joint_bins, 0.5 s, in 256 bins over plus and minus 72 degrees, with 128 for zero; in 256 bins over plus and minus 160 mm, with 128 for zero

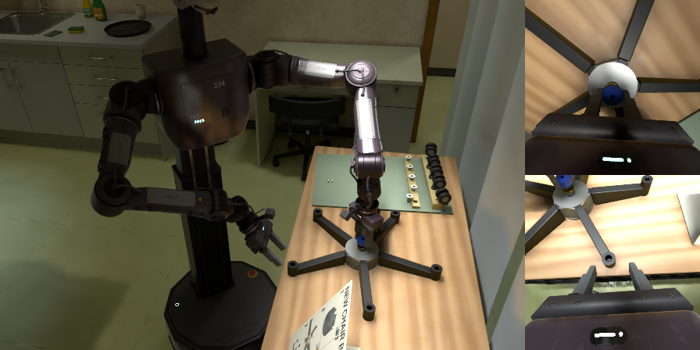R joints 64 29 -106 104 -21 -35 -94, 431 68 88, 39 49 -78, 78 -62 0, 60. L joints 92 49 -125 84 -56 4 -142, 500 332 85, 0 0 -100, -100 -4 0, 35. Torso joints 829. Base. Camera 1361 -419 1127, -74 35 -58, 45 89 -4

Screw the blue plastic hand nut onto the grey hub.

127 125 128 126 131 127 127 138 130 127 125 128 130 129 109 0 128 128 128 128
